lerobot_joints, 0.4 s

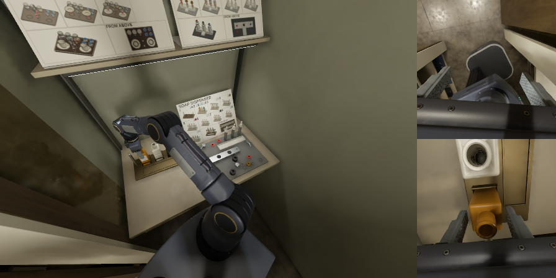R joints -10 68 -5 48 -16 68 126, 649 -123 115, -1 0 -100, -93 37 1, 59. L joints 6 -33 -12 112 -26 94 35, 169 386 390, 0 0 -100, 82 -57 0, 110. Torso joints 587. Base. Head -45 48. Camera 28 -55 779, 47 -47 -75, -71 -70 0
{"right_j1.pos": -9.8, "right_j2.pos": 67.9, "right_j3.pos": -5.2, "right_j4.pos": 47.8, "right_j5.pos": -16.0, "right_j6.pos": 68.2, "right_j7.pos": 125.9, "right_grip.pos": 54, "left_j1.pos": 5.8, "left_j2.pos": -33.5, "left_j3.pos": -12.2, "left_j4.pos": 112.0, "left_j5.pos": -25.8, "left_j6.pos": 94.4, "left_j7.pos": 35.4, "left_grip.pos": 100, "t1.pos": 587.4, "forward.pos": 0.0, "left.pos": 0.0, "turn_left.pos": 0.0, "pan.pos": -45.4, "tilt.pos": 48.3}

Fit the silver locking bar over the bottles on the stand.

{"right_j1.pos": -11.2, "right_j2.pos": 61.6, "right_j3.pos": -5.1, "right_j4.pos": 49.3, "right_j5.pos": -15.9, "right_j6.pos": 73.2, "right_j7.pos": 125.6, "right_grip.pos": 54, "left_j1.pos": 5.8, "left_j2.pos": -33.5, "left_j3.pos": -12.2, "left_j4.pos": 112.0, "left_j5.pos": -25.8, "left_j6.pos": 94.4, "left_j7.pos": 35.4, "left_grip.pos": 100, "t1.pos": 587.2, "forward.pos": 0.0, "left.pos": -0.1, "turn_left.pos": 0.0, "pan.pos": -45.4, "tilt.pos": 48.3}
